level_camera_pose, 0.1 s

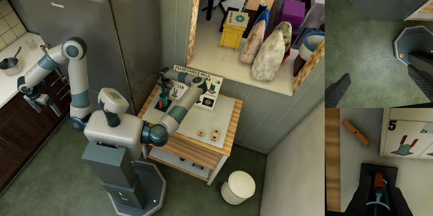R 4 1340 1119, 0 100 0, 88 0 -47, 34. L -736 1023 721, 0 100 1, 98 0 -22, 128. Base. Camera 1445, -2 81 59, 100 2 0
R501835530500600500588500453034 L316756430500600501598500478128 B500500500

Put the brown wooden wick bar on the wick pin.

R501825530500600500588500453034
